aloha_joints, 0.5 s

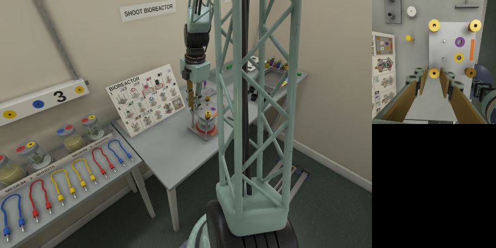R joints 34 27 120 0 33 -120, 549 -355 188, 0 0 -100, -100 7 0, 34. Torso joints 154. Base. Camera 41 155 738, 54 -48 -69, -67 -74 0
[0.597, 0.463, 2.093, -0.006, 0.583, -2.088, 0.19, 0.154, 0.000, 0.000, 0.000]

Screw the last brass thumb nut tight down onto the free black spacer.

[0.599, 0.463, 2.094, -0.005, 0.583, -2.523, 0.19, 0.154, 0.000, 0.000, 0.000]
